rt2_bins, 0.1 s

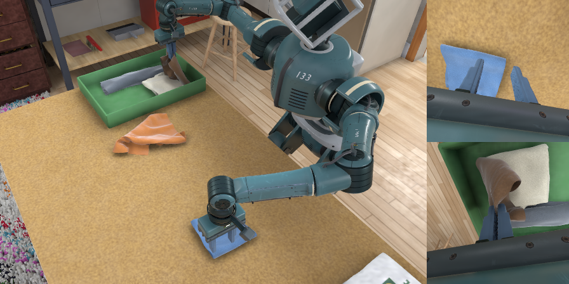R 290 -512 142, -5 0 -100, 100 7 -5, 3. L 553 304 91, -3 0 -100, 100 0 -3, 46. Base. Camera 871 787 999, -37 -62 -69, -86 51 1

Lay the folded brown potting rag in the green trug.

0 132 128 124 128 133 128 249 128 128 128 128 128 128 148 128 128 128
